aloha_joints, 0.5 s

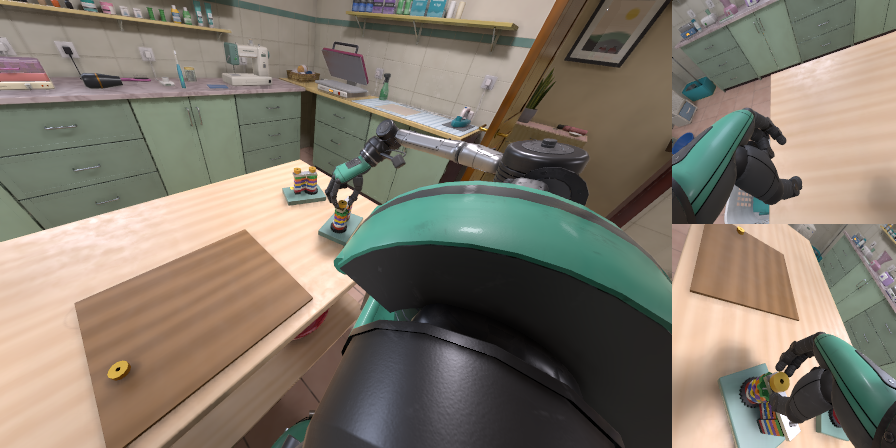R joints 85 111 -87 84 133 -71 -80, 317 -594 924, 0 0 -100, 72 70 0, 29, tips 14 25 124, 24 69 125, 7 69 124, -10 41 60, -21 39 54. L joints 83 76 -67 106 81 -60 35, 549 303 1001, 0 -26 -97, -100 0 0, 31, tips 15 -15 124, 15 -79 125, 6 -44 74, -10 -40 66, -21 -39 60. Torso joints 233. Base. Head -61 36. Camera 102 -77 1295, 31 -71 -63, -87 -49 12
[1.447, 1.326, -1.176, 1.844, 1.417, -1.044, 0.619, 0.32, 0.015, -0.015, 0.124, 0.015, -0.079, 0.125, 0.006, -0.044, 0.074, -0.010, -0.040, 0.066, -0.021, -0.039, 0.060, 1.482, 1.931, -1.527, 1.467, 2.313, -1.247, -1.399, 0.30, 0.014, 0.025, 0.124, 0.024, 0.069, 0.125, 0.007, 0.069, 0.124, -0.010, 0.041, 0.060, -0.021, 0.039, 0.054, 0.233, 0.000, 0.000, 0.000, -1.063, 0.623]

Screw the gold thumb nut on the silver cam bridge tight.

[1.447, 1.329, -1.175, 1.849, 1.417, -1.044, 0.620, 0.33, 0.015, -0.015, 0.124, 0.015, -0.079, 0.125, 0.006, -0.044, 0.074, -0.010, -0.040, 0.066, -0.021, -0.039, 0.059, 1.473, 1.623, -1.452, 1.115, 2.195, -1.800, -2.073, 0.21, 0.015, 0.029, 0.124, 0.024, 0.063, 0.126, 0.007, 0.064, 0.125, -0.010, 0.040, 0.066, -0.021, 0.039, 0.060, 0.233, 0.000, 0.000, 0.000, -1.060, 0.623]
